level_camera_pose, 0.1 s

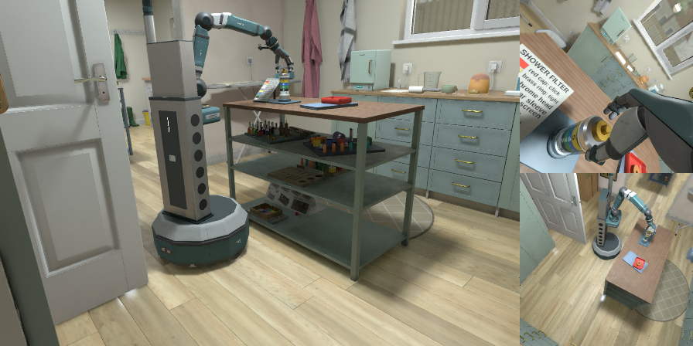R 142 37 2118, 8 99 -11, 83 0 56, 68, tips 15 5 125, 21 89 126, 4 87 126. Base. Camera 1050, -1 30 95, 100 4 0
R536509780508599489583500556068t500500500i500500500m500500500 B500500500

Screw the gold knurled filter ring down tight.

R536509780514598483577500564053t500509500i500493500m500495500
